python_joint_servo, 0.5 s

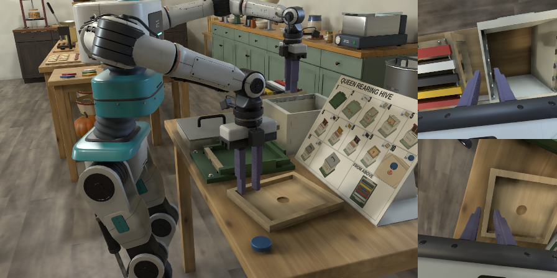R joints 104 68 -125 104 -90 68 -87, 423 -382 74, 0 0 -100, 86 51 0, 30. L joints 103 25 -113 63 -72 80 54, 588 206 177, 0 0 -100, 34 -94 0, 32. Torso joints 380. Base. Camera 413 -1253 529, -9 93 -35, 100 8 -4
right.servo_j([1.817, 1.181, -2.175, 1.807, -1.567, 1.184, -1.512])
right.gripper.move(0.030)
left.servo_j([1.795, 0.441, -1.971, 1.106, -1.250, 1.402, 0.949])
left.gripper.move(0.032)
torso.move(0.380)
base.move(0.000, 0.000, 0.000)

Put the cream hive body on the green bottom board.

left.servo_j([1.696, 0.425, -1.990, 1.079, -1.291, 1.309, 0.944])
